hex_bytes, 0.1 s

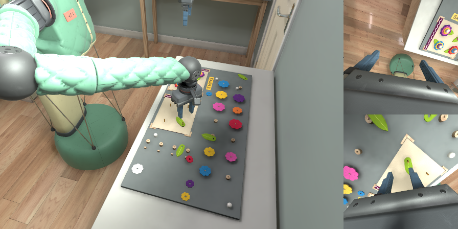R 59 681 665, 0 100 0, -84 0 -54, 43. L 81 531 1192, 0 100 0, -21 0 -98, 110. Camera 739, 0 72 69, 100 0 0

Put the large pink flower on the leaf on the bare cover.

8247107FA7FF7FE7E87A1807802805800800801000
